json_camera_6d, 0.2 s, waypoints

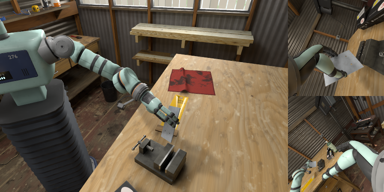R -537 5 447, 95 -9 29, 27 70 -66, 81, tips 13 -10 103, 18 89 104, 3 90 105. L 78 82 569, 66 70 27, -34 -4 94, 60, tips 13 -4 105, 18 -73 106, 4 -80 105. Camera 1643, -3 -81 -59
{"right": {"position": [-0.537, 0.005, 0.447], "rotation": [0.149, -0.705, -0.693, 0.270, 0.703, -0.658], "gripper": 0.081, "thumb": [0.013, -0.010, 0.103], "index": [0.018, 0.089, 0.104], "middle": [0.003, 0.090, 0.105]}, "left": {"position": [0.078, 0.082, 0.569], "rotation": [-0.664, 0.716, -0.215, -0.345, -0.038, 0.938], "gripper": 0.060, "thumb": [0.013, -0.004, 0.105], "index": [0.018, -0.073, 0.106], "middle": [0.004, -0.080, 0.105]}}

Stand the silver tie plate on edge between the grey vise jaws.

{"right": {"position": [-0.537, 0.005, 0.447], "rotation": [0.148, -0.706, -0.693, 0.270, 0.703, -0.659], "gripper": 0.081, "thumb": [0.013, -0.010, 0.103], "index": [0.018, 0.089, 0.104], "middle": [0.003, 0.090, 0.105]}, "left": {"position": [0.077, 0.085, 0.559], "rotation": [-0.690, 0.723, -0.048, -0.217, -0.144, 0.965], "gripper": 0.045, "thumb": [0.013, -0.019, 0.105], "index": [0.017, -0.065, 0.106], "middle": [0.004, -0.074, 0.105]}}
